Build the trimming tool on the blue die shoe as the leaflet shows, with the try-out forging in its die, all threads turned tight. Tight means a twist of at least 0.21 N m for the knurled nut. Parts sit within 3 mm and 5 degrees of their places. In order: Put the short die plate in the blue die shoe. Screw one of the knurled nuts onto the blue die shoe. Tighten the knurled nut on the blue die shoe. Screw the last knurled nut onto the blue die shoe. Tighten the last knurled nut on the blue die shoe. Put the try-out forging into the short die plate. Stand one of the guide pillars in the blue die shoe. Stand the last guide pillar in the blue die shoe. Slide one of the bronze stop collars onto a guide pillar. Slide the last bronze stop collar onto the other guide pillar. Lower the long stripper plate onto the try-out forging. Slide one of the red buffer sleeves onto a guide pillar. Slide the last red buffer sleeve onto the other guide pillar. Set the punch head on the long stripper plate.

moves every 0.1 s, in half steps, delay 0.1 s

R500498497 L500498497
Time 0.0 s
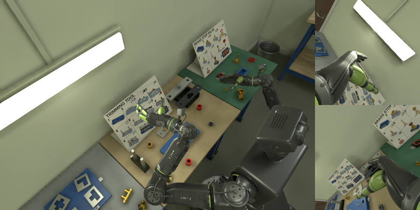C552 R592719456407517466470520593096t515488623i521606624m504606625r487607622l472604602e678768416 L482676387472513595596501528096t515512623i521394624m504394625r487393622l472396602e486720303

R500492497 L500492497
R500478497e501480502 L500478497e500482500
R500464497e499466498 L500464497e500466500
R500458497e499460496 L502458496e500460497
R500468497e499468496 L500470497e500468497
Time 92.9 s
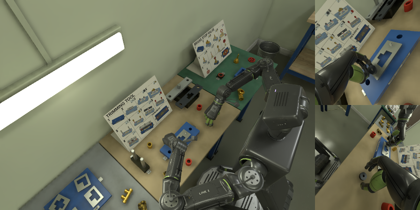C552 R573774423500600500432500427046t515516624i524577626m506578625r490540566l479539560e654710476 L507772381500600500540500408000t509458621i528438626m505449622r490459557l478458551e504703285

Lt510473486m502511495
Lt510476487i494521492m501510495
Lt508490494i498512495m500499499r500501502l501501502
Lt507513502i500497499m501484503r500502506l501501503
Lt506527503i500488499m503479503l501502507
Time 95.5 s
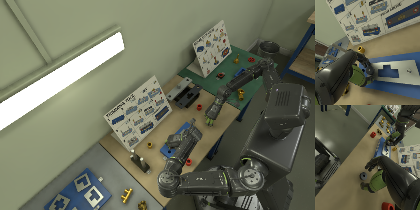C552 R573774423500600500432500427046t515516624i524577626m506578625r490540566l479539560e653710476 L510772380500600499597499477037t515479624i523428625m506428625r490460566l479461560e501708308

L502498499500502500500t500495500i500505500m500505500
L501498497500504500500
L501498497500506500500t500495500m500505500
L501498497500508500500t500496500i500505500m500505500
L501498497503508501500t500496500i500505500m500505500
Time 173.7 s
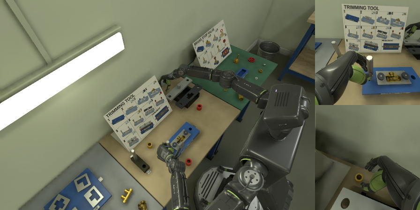C552 R495766496473592472427499568046t515516624i524577625m506577625r490540566l479539560e595715460 L501759370527579555589501455011t517467624i524439625m505444624r490457556l478458551e518706258

L509504500498500501500
L504506500t501478492
L503506501
L502508499
L504510498
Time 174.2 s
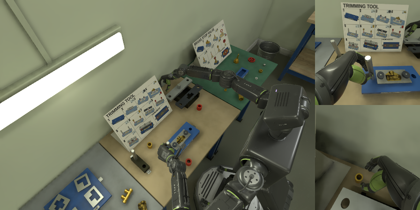C552 R495766496473592472427499568046t515516624i524577625m506577625r490540566l479539560e595715460 L502761371527579555589502455011t518467624i524439625m507444624r490457556l478458551e518707258

L503496501
L503494501t499478492
hold
hold
hold
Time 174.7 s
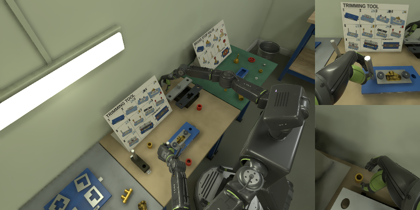C552 R495766496474592472427500568046t515516624i524577625m506577625r490540566l479539560e595716460 L502761371527579555589501455011t517467624i524439625m507444624r490457556l478458551e518707259

hold
L504494500497500506500
L504490500492500511500
L504486503488500516500
L501486502484500517500
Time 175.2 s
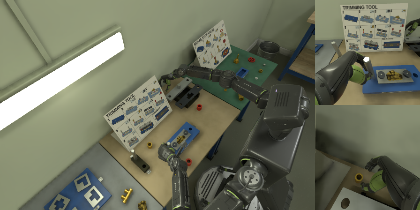C552 R495766496473592472427499568046t515516624i524577625m506577625r490540566l479539560e595715460 L502760370523583551589504455011t515467624i524439625m507443625r490457556l478458551e517707259

L503486501485500515500
L503488501491498512500
L502492499495498507500
hold
hold
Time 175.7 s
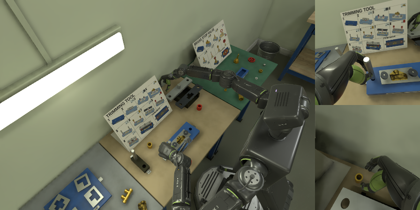C552 R495766496473592472427499568046t515516624i524577625m506577625r490540566l479539560e595715460 L501759370513589543589509455011t515467624i524439625m507443625r490457556l478458551e515706262

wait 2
L504498503497500499500
L502498504491500500500t504478492
L502500504490500499500
L503504501
L503508501
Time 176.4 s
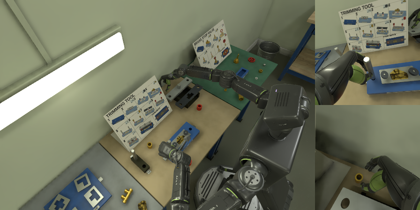C552 R495766496473592472427499568046t515516624i524577625m506577625r490540566l479539560e595715460 L501759371514591539589506454011t516467624i524439625m507443625r490457556l478458551e513705264

L502508499
L502506499
L504508498
L504508500
L503508501
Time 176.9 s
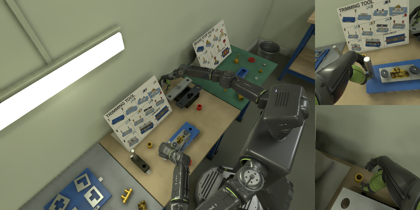C552 R495766496473592472427499568046t515516624i524577625m506577625r490540566l479539560e595715460 L501763371514591539589506454011t516467624i524439625m507443625r490457556l478458551e513707265

L502508499
L504506498
L504506500
L503508501
L503506501
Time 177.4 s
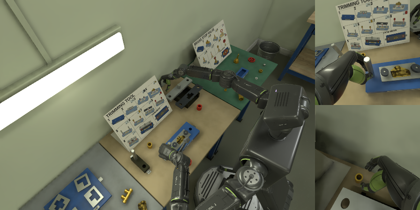C552 R495766496473592472427499568046t515516624i524577625m506577625r490540566l479539560e595715460 L501765371514591539589506454011t516467624i524439625m507443625r490457556l478458551e513707265

L503502501
L504500500
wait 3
L503502501t501488497i499507498m499505498
L502500499t500499500i500500501m500501500
Lt500502500i500498500m500498500
L502498499t500504500i500496500m501495500
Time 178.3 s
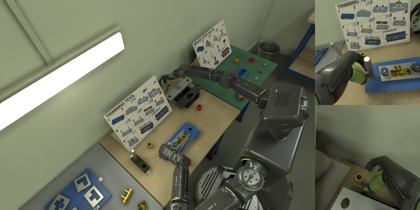C552 R495766496473592472427499568046t515516624i524577625m506577625r490540566l479539560e595715460 L501767370514591539589506454013t516468624i525438626m506443625r490457556l478458551e513708265

L502496499t500510500i500490499m500486500r500501502l500501501
L501492497t500515500i499487500m500484501r500502506l501502505
L499472489t500509500i499491500r500501504l500501504
L495452478i499497500r500501503l501502504
L483448459502504499500r500501505l500501504
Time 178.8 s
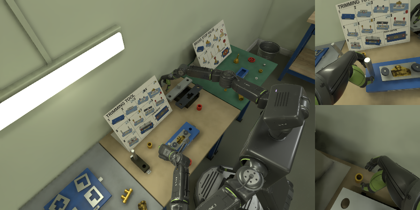C552 R495766496473592472427499568046t515516624i524577625m506577625r490540566l479539560e595715460 L501764369514591539589506454040t515481624i524426626m507427625r490459560l478460554e514707264

L469456442504508495500t500499500l501501504
L447466431506510494500r500500504
L431474430508510494500
L411484441509512491500r500500501l500500501
L401490456510514490500
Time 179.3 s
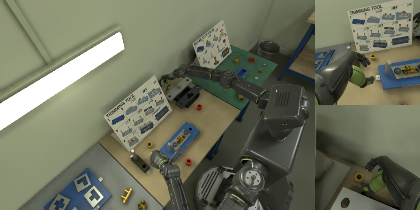C552 R495765496473592472427499568046t515516624i524577625m506577625r490540566l479539560e595715460 L487754352522588542585504448040t515481624i523426625m507426625r490460565l479461559e527705249

L395494470510514490500
Re495500498 L394496480509512491500e456492544
L394498493509512491500
L395496507510512493500
L406502528509512491500
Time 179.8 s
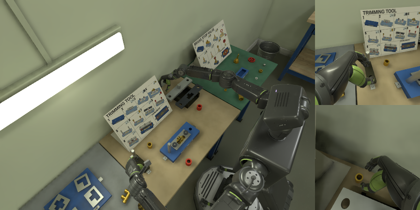C552 R495766496473592472427499568046t515516624i524577625m506577625r490540566l479539560e595715460 L461753346535582546579501439040t515481624i523426625m507426625r490460566l479461559e518704258

L423504543507510492500
L459514542504506495500
L493520529
L506512511
hold
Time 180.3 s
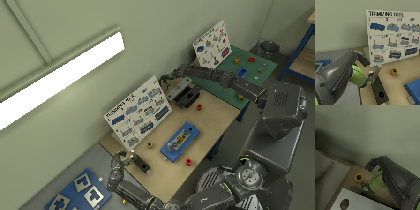C552 R495766496474592472427500568046t515516624i524577625m506577625r490540566l479539560e595715460 L445756356544577547574499433040t515481624i523426625m507426625r490460566l479461560e506709279

L504498498
hold
hold
hold
hold
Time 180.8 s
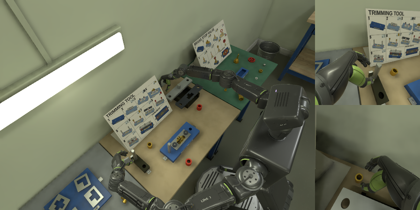C552 R495766496473592472427499568046t515516624i524577625m506577625r490540566l479539560e595715460 L445757356543577547574499433040t515481624i523426625m507426625r490460566l479461560e506709279

hold
hold
L503496501
L509506509
L522526520
L529540525
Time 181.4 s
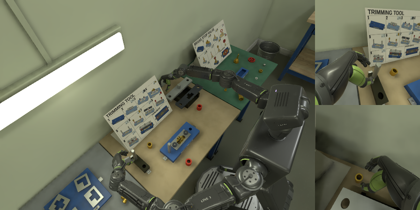C552 R495766496473592472427499568046t515516624i524577625m506577625r490540566l479539560e595715460 L447760358543577547574499433040t515481624i523426625m507426625r490460566l479461560e506710278

L529540525e497512506
L522528520e496504509
L512510509e498502505
hold
hold
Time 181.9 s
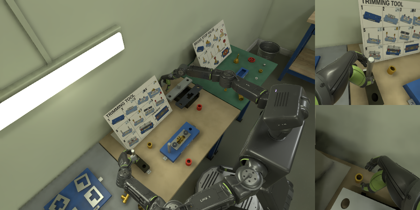C552 R495766496473592472427499568046t515516624i524577625m506577625r490540566l479539560e595715460 L451766362543577547574500433040t515481624i523426625m507426625r490460566l479461560e506711278

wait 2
Lt500495500i500505500m500505500
hold
Li500505500m500505500
Lt500496500i500505500m500506500
Li500505500m500505500
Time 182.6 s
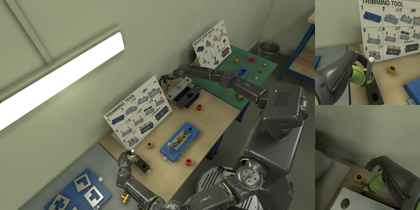C552 R495766496473592472427499568046t515516624i524577625m506577625r490540566l479539560e595715460 L451766361543577547574500433031t516476624i523431625m507430625r490460566l479461560e506711278

Lt499497500i500505500m500506500
Lt499496500i500505500m500506500
Li500505500m500506500
Lt500496500i500506500m500506500
Lt500496500i500506500m500503500
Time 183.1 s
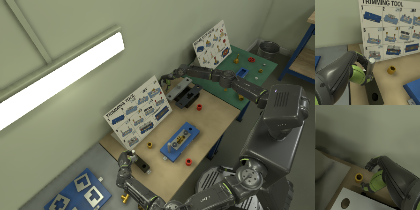C552 R495766496473592472427499568046t515516624i524577625m506577625r490540566l479539560e595715460 L451766361543577547574500433017t515471624i524439626m507440626r490460566l479461560e506711278

Lt501497499i500503499m499503498
Lt501487496i499506497m499507496r500500498l500499498
Lt502478492i498510495m499511494r500500497l501500497
Lt503475491i498512495m500511495l501500497
L503492501m499512495r500500497l501499497
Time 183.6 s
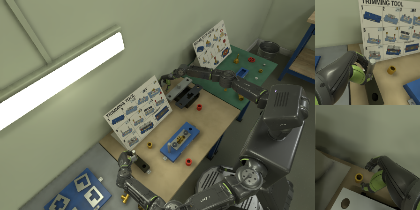C552 R495766496473592472427499568046t515516624i524577625m506577625r490540566l479539560e595715460 L451766361543577547574500433013t514469624i524441625m506442625r490460564l479461557e506711278

L504470500r500500497l501500498
L506444508i497512496l500500498
L520440533m500512494r500500497l500500498
L537450560498502501500
L556468583r500499497l500499498
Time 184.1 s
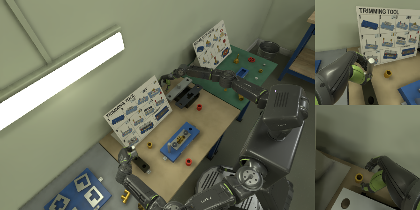C552 R495766496473592472427499568046t515516624i524577625m506577625r490540566l479539560e595715460 L453757366543577547574499433012t514469624i524441625m505442625r490460559l479460554e507708277

Re494502494 L569480595498500501500e488472529
L583488587e493466524
L594488577499500503500i498513495r499499499l500499499e495464521
L604492567e495456528
L605494559
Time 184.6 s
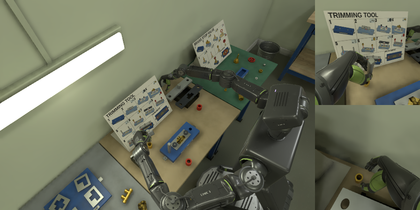C552 R495766496474592472427500568046t515516624i524577625m506577625r490540566l479539560e595715460 L474754389542579545574499433012t514469624i524441625m506442625r490459557l478459552e505700283

L594494552500500500500r500499499l500499499
L580498543
L572498541498500501500
L562498530497500499500e509434563
L553496522e499490528
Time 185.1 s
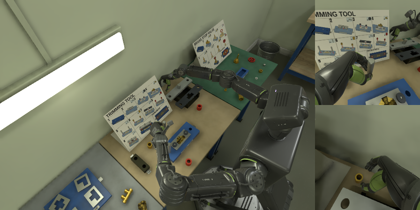C552 R495766496473592472427499568046t515516624i524577625m506577625r490540566l479539560e595715460 L496754402541580544573500432012t514469624i524441625m506442625r490458556l478458551e505682296

L547498516e489532501
L543498516e489534501
L543496516t505476491r500499500
L564496522498500501500
L596496526
